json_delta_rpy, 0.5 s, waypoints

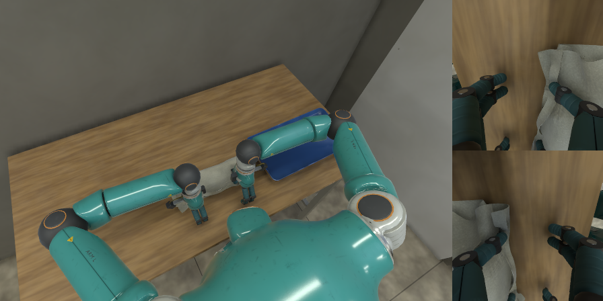R 321 -94 25, -6 4 -100, -100 0 6, 64, tips 0 -41 146, 12 40 146, -12 40 147. L 325 76 27, -3 -4 -100, 100 -1 -3, 66, tips 0 43 145, 12 -40 146, -12 -40 146. Base. Camera 23 143 869, 47 -26 -84, -43 -90 4

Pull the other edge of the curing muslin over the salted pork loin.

{"right": {"position": {"x": -48.0, "y": 0.4, "z": 1.4}, "rotation": {"roll": -0.4, "pitch": 8.6, "yaw": 0.0}, "grip": 0.52, "thumb": {"thumb_x": 0.0, "thumb_y": 0.1, "thumb_z": 0.2}, "index": {"index_x": 0.0, "index_y": -0.1, "index_z": -0.4}, "middle": {"middle_x": 0.0, "middle_y": 0.6, "middle_z": -0.6}}, "left": {"position": {"x": -47.0, "y": 0.2, "z": -3.9}, "rotation": {"roll": 0.1, "pitch": 8.5, "yaw": 0.0}, "thumb": {"thumb_x": 0.0, "thumb_y": -0.7, "thumb_z": 0.2}, "index": {"index_x": 0.0, "index_y": -0.5, "index_z": -0.2}, "middle": {"middle_x": 0.0, "middle_y": -0.9, "middle_z": -0.2}}}
